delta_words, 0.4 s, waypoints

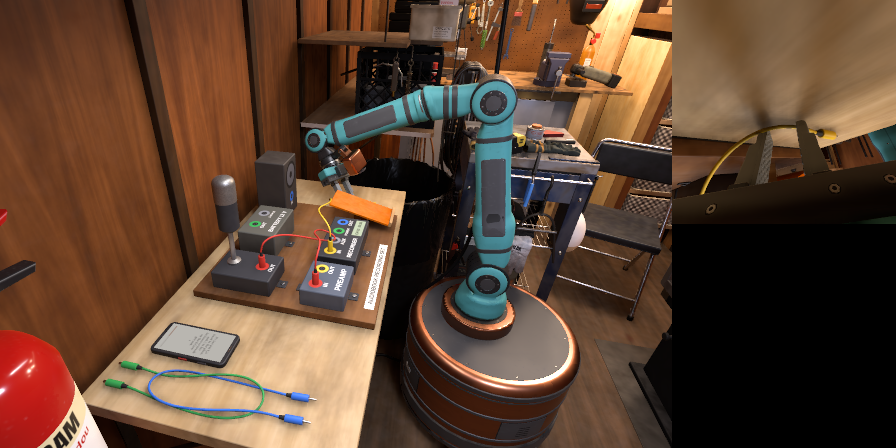R 52 580 1148, 45 74 -50, 75 0 67, 28. Camera 596, 1 51 86, 100 -2 0

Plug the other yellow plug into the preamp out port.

R right 18 away 3 tipaway 1 ccw 1 tipleft 1 open 11
